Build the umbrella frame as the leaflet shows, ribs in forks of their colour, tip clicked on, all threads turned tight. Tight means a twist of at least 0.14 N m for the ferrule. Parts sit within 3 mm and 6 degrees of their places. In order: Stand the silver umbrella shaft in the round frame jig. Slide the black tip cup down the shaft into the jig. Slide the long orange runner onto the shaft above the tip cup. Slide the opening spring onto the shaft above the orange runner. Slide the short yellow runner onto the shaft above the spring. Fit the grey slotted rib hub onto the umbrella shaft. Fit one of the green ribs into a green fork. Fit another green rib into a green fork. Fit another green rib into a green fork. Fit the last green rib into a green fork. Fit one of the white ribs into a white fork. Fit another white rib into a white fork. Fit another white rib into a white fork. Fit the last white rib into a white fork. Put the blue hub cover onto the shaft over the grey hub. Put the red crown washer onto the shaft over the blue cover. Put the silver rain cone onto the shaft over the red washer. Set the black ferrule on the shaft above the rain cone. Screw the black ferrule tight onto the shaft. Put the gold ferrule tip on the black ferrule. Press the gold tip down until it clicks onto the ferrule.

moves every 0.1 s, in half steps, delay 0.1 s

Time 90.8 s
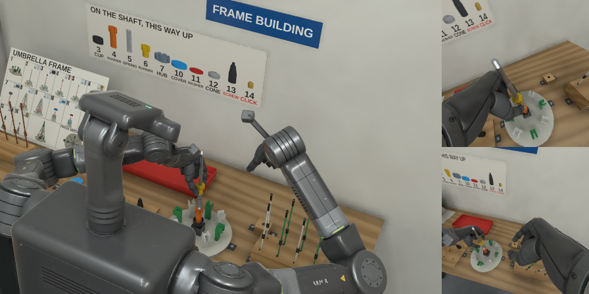C536 R533714531458587526552500586011t515529625i516566626m507544574r490540566l479539560e582721448 L501763564532593484456499410018t515476624i515430626m507457572r490459562l479460557e397731534

L494492501r500500501
L489486504r500500501l500500501
L480478508m499499501
L469474510t500502500i500498499
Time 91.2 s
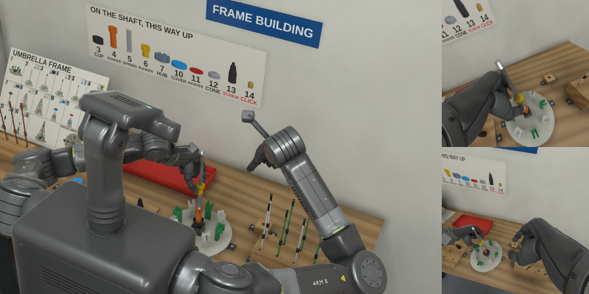C536 R534715531457587526552500586011t515529625i516566626m507544574r490540566l479539560e582721448 L500762565532593484456499410018t515476624i515430626m507457573r490460566l479461559e397730535

L456480515500502500500t500508500i500493499
L441492518500504500500i500493500e448480493
L426508521500506500500
L413520522502508502500
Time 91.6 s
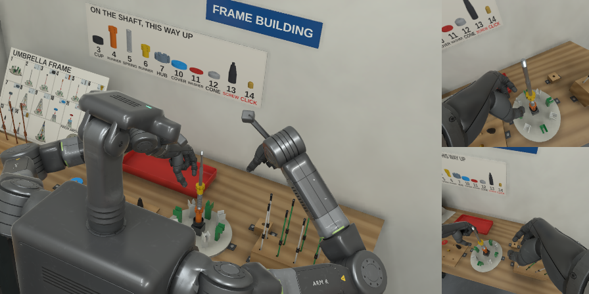C536 R534715531457587526552500586011t515529625i516566626m507544574r490540566l479539560e582721448 L491758568531593483454499411027t515482624i515424625m506456574r490460566l479461560e389727534

L407530523502510502500
L403532524502510502500
L405532525502510502500
L405530525502510502500
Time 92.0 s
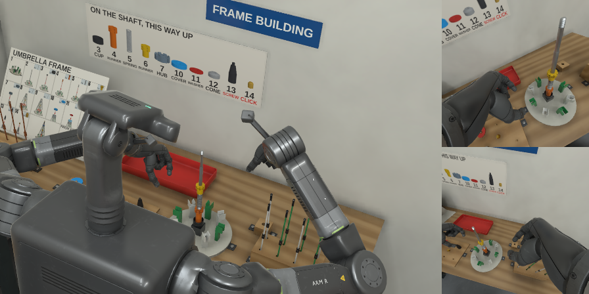C536 R533715531458587526552500586011t515529625i516566626m507544574r490540566l479539560e582721448 L471764573529594482449500414030t515484624i515423626m506456574r490460566l479461560e373724528

L405532525502510502500
L403532524502512502500
L405532525502512502500
L407532523503510503500
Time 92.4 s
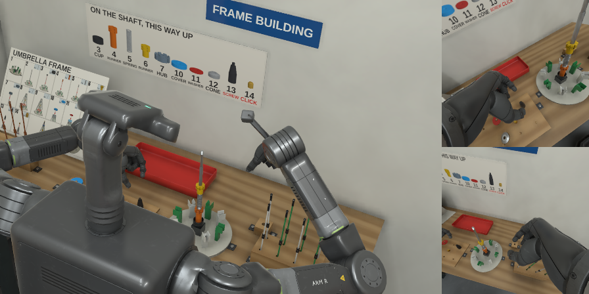C536 R533715531458587526552500586011t515529625i516566626m507544574r490540566l479539560e582721448 L450772579526595481442500419030t515484624i515423626m506456574r490460566l479461560e361720521

L405532523503510503500
L405532523502510502500
L405532525502510502500e484492486
L405532523503512503500
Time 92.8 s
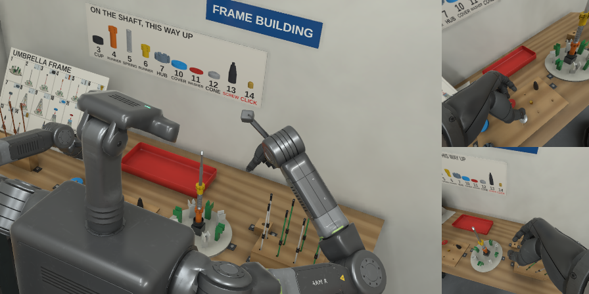C536 R533714531458587526552500586011t515529625i516566626m507544574r490540566l479539560e582721448 L430779585523595481436500423030t515484624i515423626m506456574r490460566l479461560e355718516

L405530525503512503500
L407532523502510502500
L409532523502510502500
L414532520503510503500
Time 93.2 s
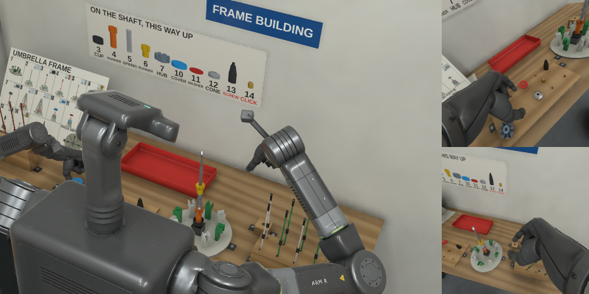C536 R533714531458587526552500586011t515529625i516566626m507544574r490540566l479539560e582721448 L409787590521596480430500428030t515484624i515423626m506456574r490460566l479461560e354719515

L429532516503508503500
L446532511502506502500
L472526506
L489518502
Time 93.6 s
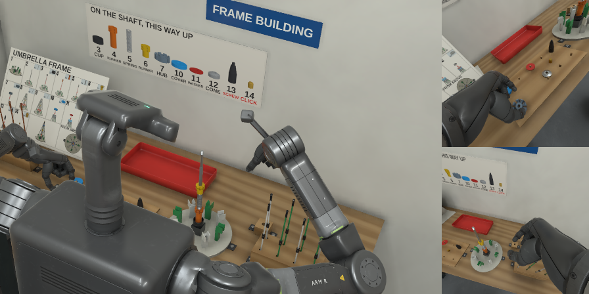C536 R533714531458587526552500586011t515529625i516566626m507544574r490540566l479539560e582721448 L393794594518596481426500432030t515484624i515423626m506456574r490460566l479461560e358724516

hold
L500500498
hold
L500496498500502500500
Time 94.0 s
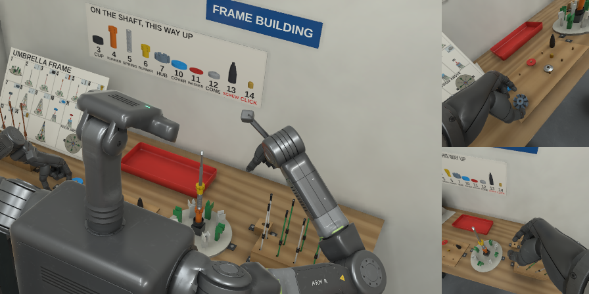C536 R533714531458587526552500586011t515529625i516566626m507544574r490540566l479539560e582721448 L391797595518596480426500433030t515484624i515423626m506456574r490460566l479461560e360726517

L500496498
hold
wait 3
L502494498
hold
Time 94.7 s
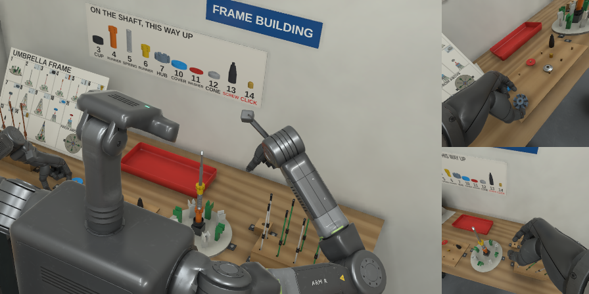C536 R533714531458587526552500586011t515529625i516566626m507544574r490540566l479539560e582721448 L391797595518596480425500433030t515484624i515423626m506456574r490460566l479461560e360726518

hold
hold
L500506498
L500516498502500502500
L502524498
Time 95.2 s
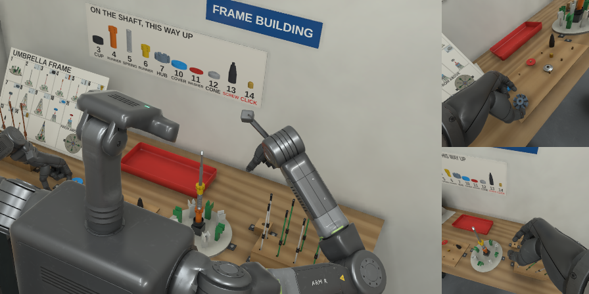C536 R533714531458587526552500586011t515529625i516566626m507544574r490540566l479539560e582721448 L391798595518596480426500433030t515484624i515423626m506456574r490460566l479461560e361726518

L502526500
L500520498
L500508498
L500502498
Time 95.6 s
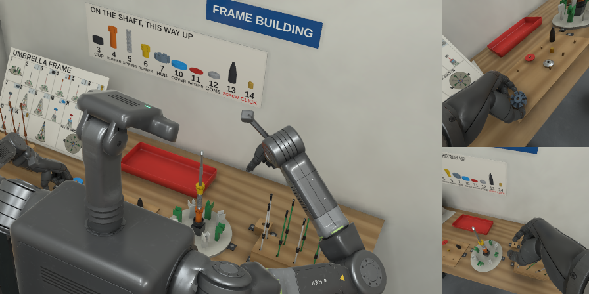C536 R533715531458587526552500586011t515529625i516566626m507544574r490540566l479539560e582721448 L391803595517597481425500433030t515484624i515423626m506456574r490460566l479461560e363729519

hold
L500496498
Lt500497500i500503500
Lt500495500i500505500
Lt500495500i500505500
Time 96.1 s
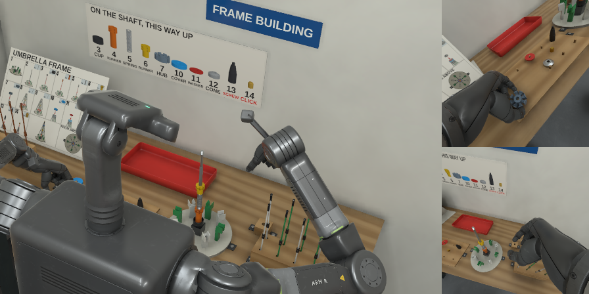C536 R533714531458587526552500586011t515529625i516566626m507544574r490540566l479539560e582721448 L392803595517597481425500433029t515483624i515423626m506456574r490460566l479461560e364730519

Lt500496500i500506500
Lt499500500i500502500
Lt500496500i500506499m500500499r500500499l500500499
Lt501491499i501510498m500500497r500500497l501500497
Lt501488498i501511498
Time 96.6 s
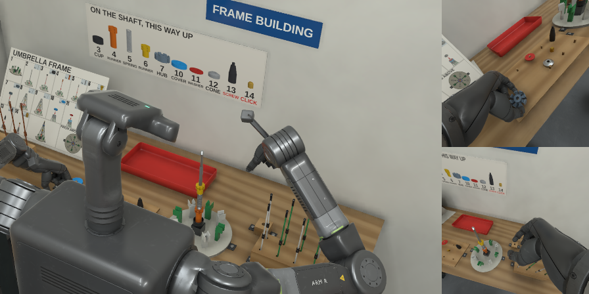C536 R533714531458587526552500586011t515529625i516566626m507544574r490540566l479539560e582721448 L392803595517597481425500433024t515480624i515427626m506456574r490460566l479461560e364730519

Lm500500497r500500497l501499497
Lt501487497i501512497m500500497r500500497l501500497
Lm500500497r500500497l500500498
Lm500500497r500500497l500500498
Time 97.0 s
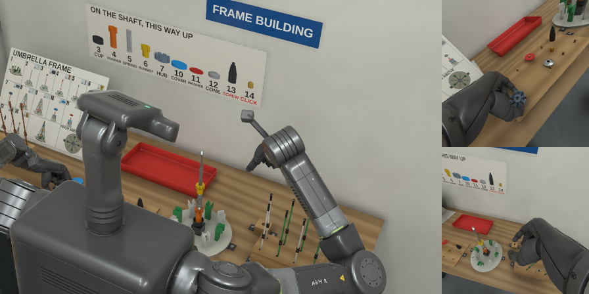C536 R533715531458587526552500586011t515529625i516566626m507544574r490540566l479539560e582721448 L391803595517597481425500433022t515479624i515428626m506456571r490460563l479460556e364730519

hold
Lm501500497r500499497l500499498
L500490498
L500480498m500500497l500499498
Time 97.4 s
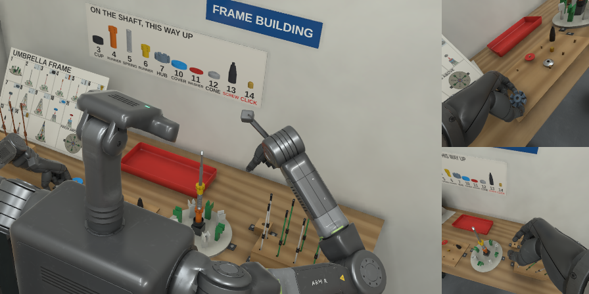C536 R533714531458587526552500586011t515529625i516566626m507544574r490540566l479539560e582721448 L392803595517597481425500433022t515479624i515428625m506456566r491459558l479460553e364730519

L503468497r499499498
L509458494e475474495
L522448491t500488498m500499499r499499499l500499499
L539442488500500498500
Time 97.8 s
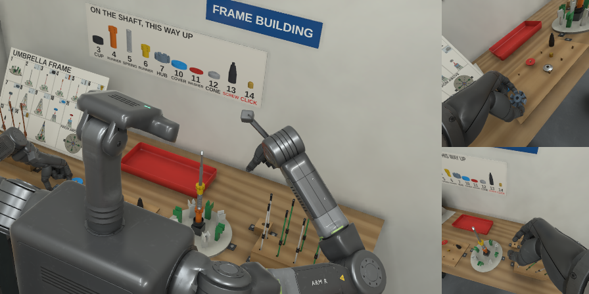C536 R533715531458587526552500586011t515529625i516566626m507544574r490540566l479539560e582721448 L393797595517597481425500433022t515479624i515428625m506456564r490459556l478459551e360726518

L561440482
L574438477r500498499
L584438473
L584438473
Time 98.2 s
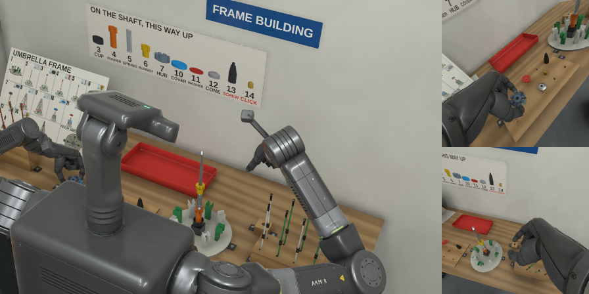C536 R533714531458587526552500586011t515529625i516566626m507544574r490540566l479539560e582721448 L406784591517597481425500433023t515479624i515429625m506455563r490457556l478458551e354720515

L585438475
L585438475
L585438475e511486517
L585438473
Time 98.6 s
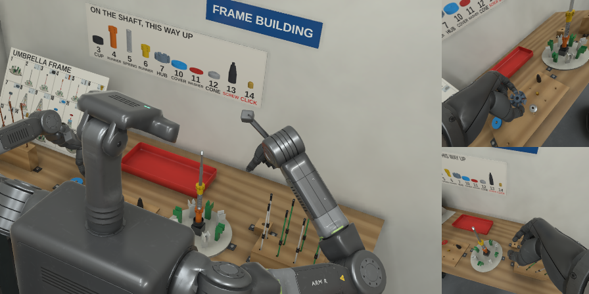C536 R533715531458587526552500586011t515529625i516566626m507544574r490540566l479539560e582721448 L424771586517597481425500433023t515479624i515429625m506455563r490457555l478458551e354716516

L587438474
L585440473
L584440473
L585438473
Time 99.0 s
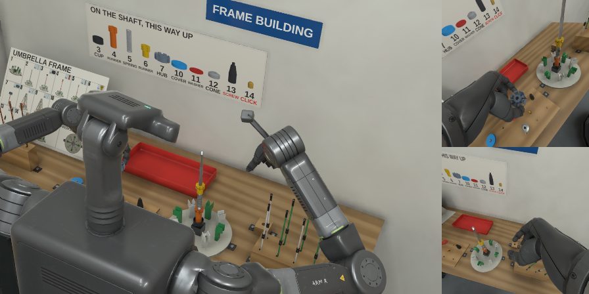C536 R533715531458587526552500586011t515529625i516566626m507544574r490540566l479539560e582721449 L443759581517597481425500433023t515479624i515429625m506455563r490457555l478458551e358715521

L585438473
L587436474
L585438473e555490538
L584440473
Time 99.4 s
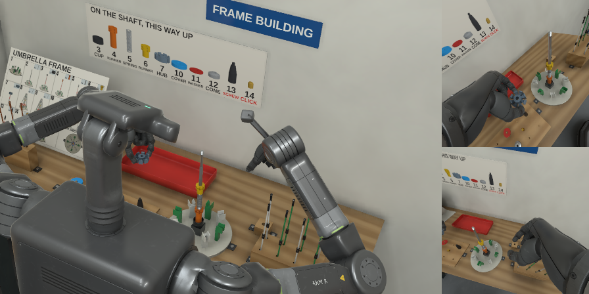C536 R533715531458587526552500586011t515529625i516566626m507544574r490540566l479539560e582721449 L459748576517597481425500433023t515479624i515429625m506455563r490457555l478458551e367715528

L584440473500500500500
L585440473
L585440475
L583444475
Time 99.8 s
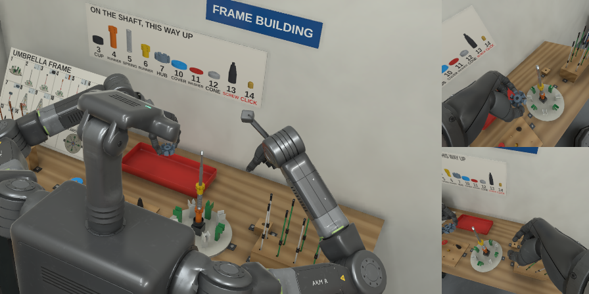C536 R533715531458587526552500586011t515529625i516566626m507544574r490540566l479539560e582721448 L479733570517597481425500433023t515479624i515429625m506455563r490457555l478458551e381712536

L584452473
L579460474
L561476480500500500500e556482514
L540492486
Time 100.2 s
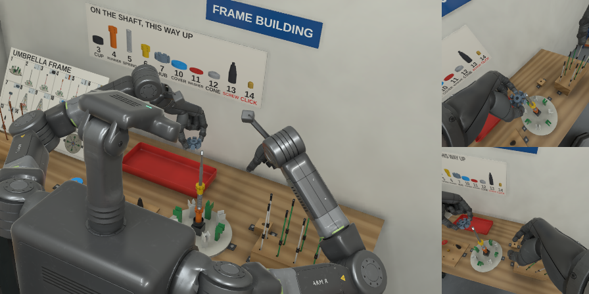C536 R534715531458587526552500586011t515529625i516566626m507544574r490540566l479539560e582721448 L497724565517597481425500433023t515479624i515429625m506455563r490457555l478458551e398708541

L520502492t502487498
L507506495
L498506498
hold
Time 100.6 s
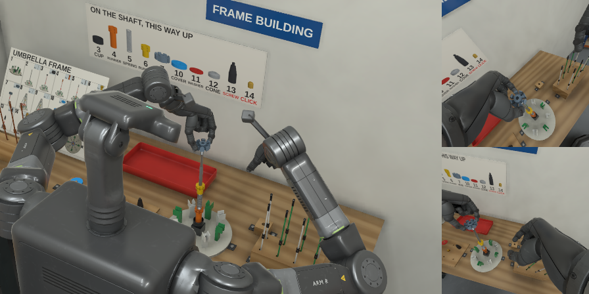C536 R533714531458587526552500586011t515529625i516566626m507544574r490540566l479539560e582721449 L501725564517597480425500433023t516479624i515429625m506455563r490457555l478458551e402707542

hold
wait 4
L498500498
hold
hold
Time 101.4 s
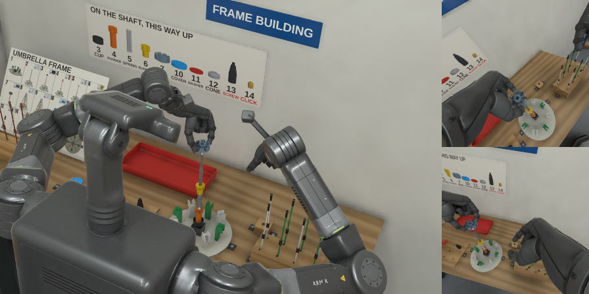C536 R533715531457587526552500586011t515529625i516566626m507544574r490540566l479539560e582721449 L501726564517597480425500433023t516479624i515429625m506455563r490457555l478458551e402708542

hold
L498498500
L498500500500502502500
L498504498t500487497i501512498
L500506498498502502500
L500508498
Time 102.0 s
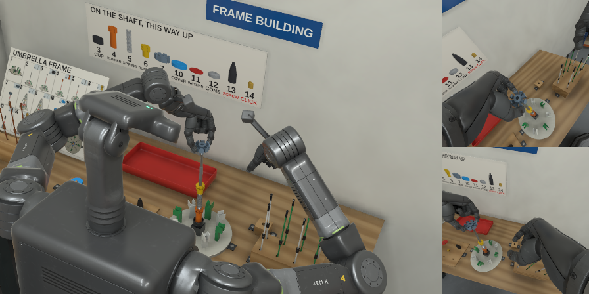C536 R533715531458587526552500586011t515529625i516566626m507544574r490540566l479539560e582721449 L501726564516597480425499434023t516479624i515428625m506455563r490457555l478458551e402708542

L498508498
L498508498
hold
L498500498
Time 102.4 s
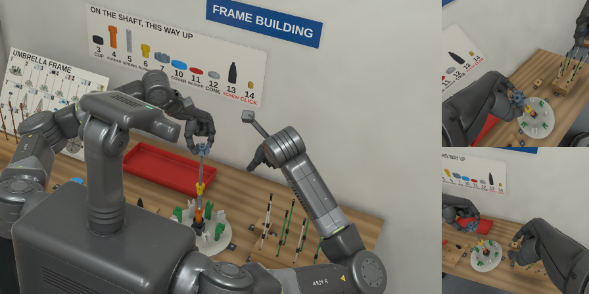C536 R534715531458587526552500586011t515529625i516566626m507544574r490540566l479539560e582721449 L501729564516596479425498434022t515478624i515428626m506455563r490457555l478458551e402709542

hold
hold
hold
L500510500
L500524500502500498500
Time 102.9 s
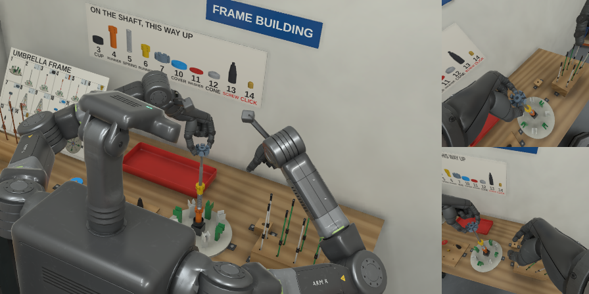C536 R533715531458587526552500586011t515529625i516566626m507544574r490540566l479539560e582721449 L501729564516596479425498434022t515478624i515428626m506455563r490457555l478458551e402709542

L498538500
L498544500500500498500
L498540500
L498530498500500498500
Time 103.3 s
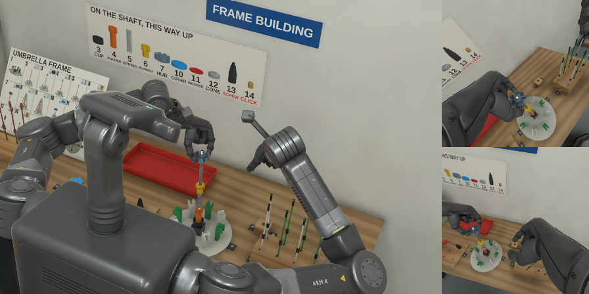C536 R533715531458587526552500586011t515529625i516566626m507544574r490540566l479539560e582721449 L501736564517597480425499434022t515478624i515428626m506455563r490457555l478458551e401713541

L498516498
L500506498
Lt499488498
hold
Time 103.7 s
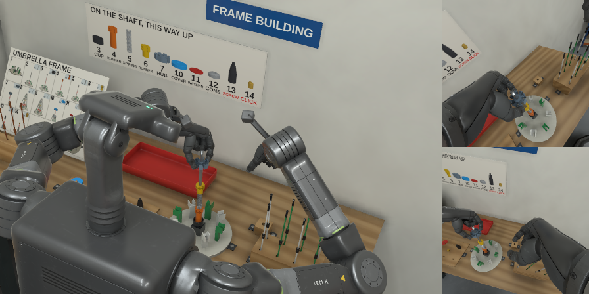C536 R533714531458587526552500586011t515529625i516566626m507544574r490540566l479539560e582721449 L501741564518596480425500434022t515478624i515428626m506455563r490457555l478458551e400716540

hold
R507506495498498498500t501502499i500497499 Lt500494499i501507499
R520516494497496495500t501507498i501492498m500500499r500500499l500500499 Lt501500500i500499500
R535530489494496491500t500502500i500497500m499500500r500500501l500500499 Lt501501500
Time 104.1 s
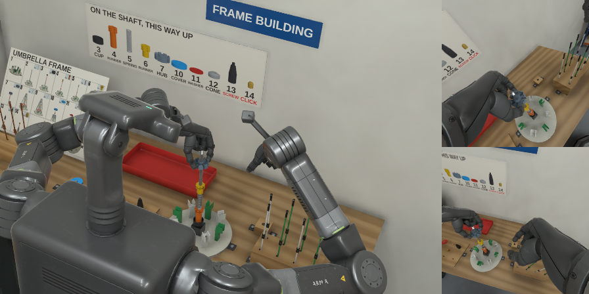C536 R534715531458587525551500586011t515529624i516565626m507544574r490540566l479539560e582721448 L501741564518596480425500434022t514479624i515428626m506455563r490457555l478458551e400716540

R548540486490494488500t500502500i500498500r499500500 L498500500t501501500i500498500
R557552482489492483500t500507499i500493498m500500498r500500498l500500498 L496496501t500502500i500498500
R563558481490492481500t500499500i500499500m500499500r500500501l500500501 L493488505t500503500i500497500
R565560481490492481500t500504499i500495499m500500499r500500499l501500500 L487478512t500504500i500496500m500501504r500502504l500501503
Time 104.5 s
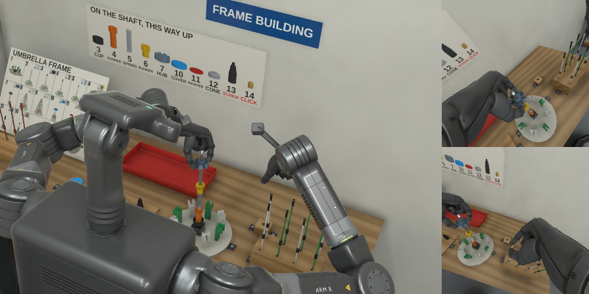C536 R544724528465592518547501588003t515534624i516559625m506544574r490540565l479539559e585722441 L501741565517596480425500434026t515481624i515425626m506455563r490457555l478458551e400716540

R561558482489494483500t499496501i499505501m500500501r500500501l500500501 L480472516500498498500i500498500m500501507
R546552485493494486500t500498501 L468466518498494498500m500502507r500502507l501502506
R531544490494496489500 L454462515497490495500m500500506r500500504l500501503
R514530493 L439458509495484493500m500500504r500500504l500500503e443482490
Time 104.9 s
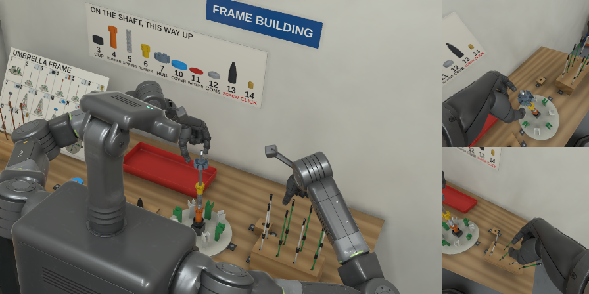C536 R557737525475596510543502590003t515533624i516560625m506544574r490540566l479539559e587724431 L497736568519596480426500433030t515484624i514422626m506457570r490459560l478460554e397714540

R503518497498500498500 L424460502494478491500l500500502
L414456500492472488500m500500502r500500502
L411458497490470488500r500500502
L413458496490472488500l501500501
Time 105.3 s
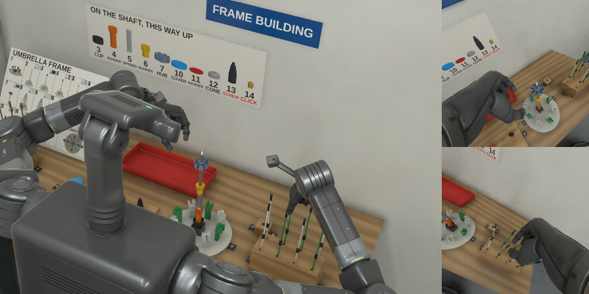C536 R560742524478597508542502591005t515533624i515561625m506544574r490540566l478539559e587725429 L482727569528594480438502422030t515484624i514422626m506457574r490459564l478460558e382711537

L413458496490472488500r500501501
L421462495490474488500r500501501
L429466497492476490500l500501501
L447474497495482493500
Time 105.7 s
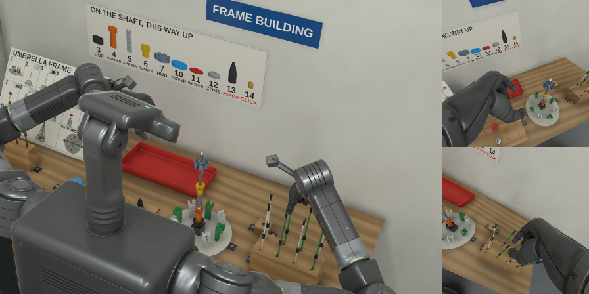C536 R559742524478597508542502591005t515533624i515561625m506544574r490540566l478539559e587725430 L464719569542589481456501410030t515484624i514422626m506457574r490460566l479460559e365707528

L466482497497490495500
L484490497498496498500
L496496499498498500500
hold
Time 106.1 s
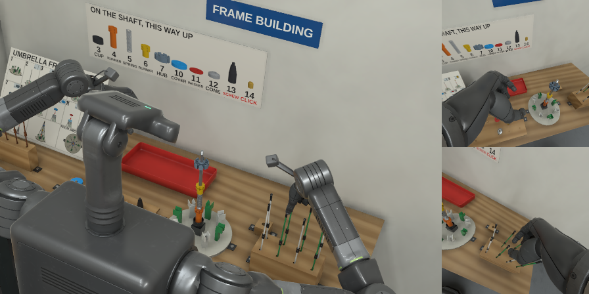C536 R559742524478597508542502591005t515533624i515561625m506544574r490540566l478539559e587725430 L456715569547587483464501407030t515484624i514422626m506457574r490460566l478461560e358705523

hold
hold
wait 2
R500500498
hold
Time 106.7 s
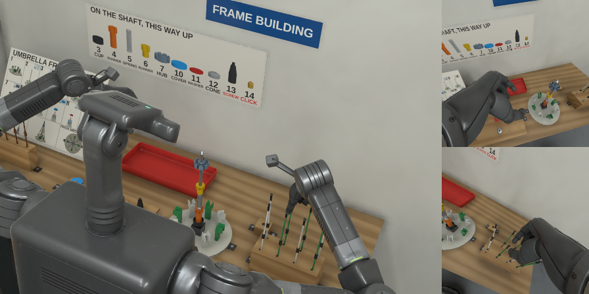C536 R559742524478597508542502591005t515533624i515561625m506544574r490540566l478539559e587725430 L456715569547586482465500406030t515484624i514422626m506457574r490460566l478461560e359705523

hold
hold
R498504500
R496510499500502500500
R496518501
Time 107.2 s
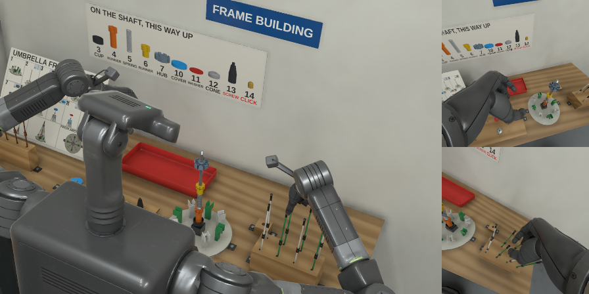C536 R559743524478597508542502591005t515533624i515561625m506544574r490540566l478539559e587725430 L456715569547586482465500406030t515484624i514422626m506457574r490460566l478461560e359705523

R496524501500502498500
R496524501
R494520499
R496514499
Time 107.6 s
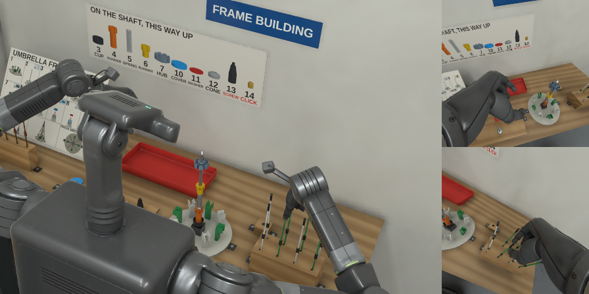C536 R558747525479597508544502590005t515533624i515561625m506544574r490540566l478539559e586727429 L456715569547586482465500406030t515484624i514422626m506457574r490460566l478461560e359705523

R498506500
hold
hold
Rt500505500i500497500
hold
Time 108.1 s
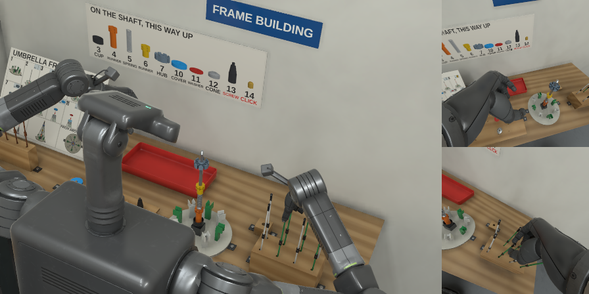C536 R558750525479597508544502590005t515533624i515561625m506544574r490540566l478539559e586728429 L456715569547586482465500406030t515484624i514422626m506457574r490460566l478461560e359705523

Rt500505500i501496500
Rt500504500i501496500
Rt500504500
Rt500504500i500496500
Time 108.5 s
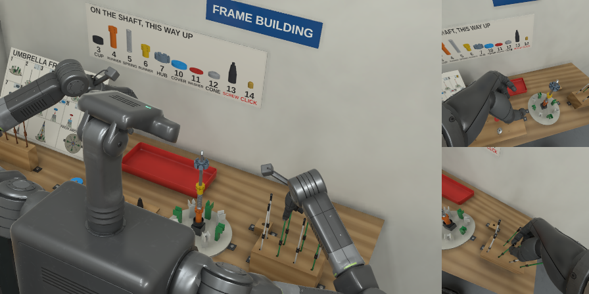C536 R558750525479597508544502590000t515538624i516557625m506544574r490540566l478539559e586728429 L456715569547586482465500406030t515484624i514422626m506457574r490460566l478461560e359705523

Rt500499500i500496500
R500500498t500503499i500499499
Rt501508498i501496498m500500499r500500499l501500499
Rt501513496i501493497m500500497r500500497l501500497
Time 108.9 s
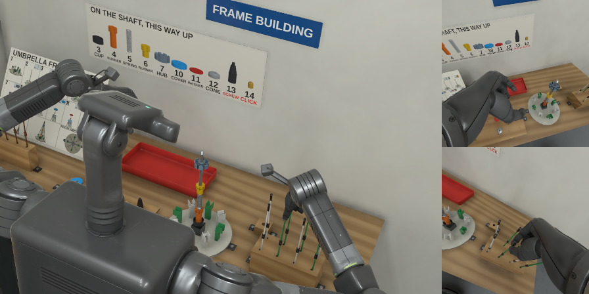C536 R558750525479597508544502590000t515539625i516555625m506544574r490540566l478539559e586728429 L456715569547586482465500406030t515484624i514422626m506457574r490460566l478461560e359705523

Ri501491497
Rm500500497r500500497l501500497
Rt501510497m500500497r500500497l501501498
Rm500500497l500501498
